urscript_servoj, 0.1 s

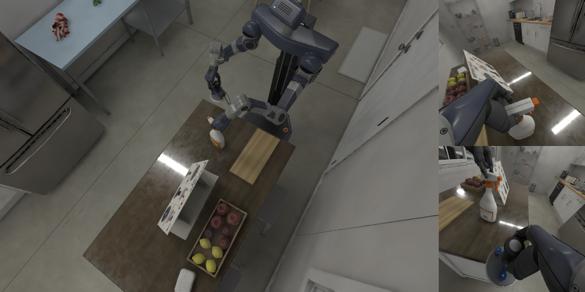R joints 58 51 -43 123 62 -102 37, 427 -199 190, -1 38 -93, 100 5 1, 27, tips 16 25 124, 24 67 125, 5 67 125, -10 43 56, -22 42 50. L joints 1 77 -25 63 33 -89 38, 663 13 271, 0 -41 -91, -100 -1 0, 10, tips 14 -26 124, 16 -58 125, 7 -45 63, -10 -42 56, -22 -42 51. Torso joints 621. Base. Camera 1057 512 1425, -25 -31 -92, -68 73 -6
servoj([1.0137, 0.8842, -0.7542, 2.1509, 1.0895, -1.7833, 0.6537]) # right
rq_move(182) # right
set_thumb([0.016, 0.025, 0.124]) # right
set_index([0.024, 0.067, 0.125]) # right
set_middle([0.005, 0.067, 0.125]) # right
set_ring([-0.010, 0.043, 0.056]) # right
set_little([-0.022, 0.042, 0.050]) # right
servoj([0.0244, 1.3368, -0.4375, 1.0971, 0.5823, -1.5585, 0.6608]) # left
rq_move(227) # left
set_thumb([0.014, -0.026, 0.124]) # left
set_index([0.016, -0.058, 0.125]) # left
set_middle([0.007, -0.045, 0.063]) # left
set_ring([-0.010, -0.042, 0.056]) # left
set_little([-0.022, -0.042, 0.051]) # left
set_torso([0.621])
set_base([0.000, 0.000, 0.0000])

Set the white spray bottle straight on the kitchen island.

servoj([1.0148, 0.8849, -0.7526, 2.1531, 1.0920, -1.7849, 0.6550]) # right
rq_move(222) # right
set_thumb([0.019, 0.066, 0.106]) # right
set_index([0.021, 0.046, 0.117]) # right
set_middle([0.005, 0.049, 0.117]) # right
servoj([0.0420, 1.3685, -0.3873, 0.9956, 0.7323, -1.5431, 0.4025]) # left
rq_move(255) # left
set_thumb([0.020, -0.059, 0.111]) # left
set_index([0.023, -0.027, 0.108]) # left
set_ring([-0.011, -0.042, 0.057]) # left
set_base([0.000, 0.000, -0.0002])
